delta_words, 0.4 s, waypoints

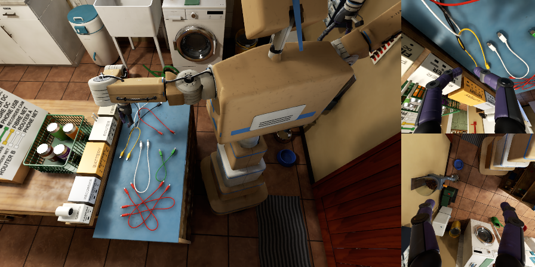R 593 661 850, 0 100 0, -97 0 -24, 126, tips 0 -74 146, 0 74 147. L -427 938 581, -20 95 -23, 75 0 -66, 22, tips 0 20 146, 0 -19 147. Base. Camera 1077, -3 88 48, 100 3 0

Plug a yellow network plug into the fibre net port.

R right 0 L down 78 near 109 tipnear 1 ccw 24 tipright 3 open 1t500499500i500501500 B500500500
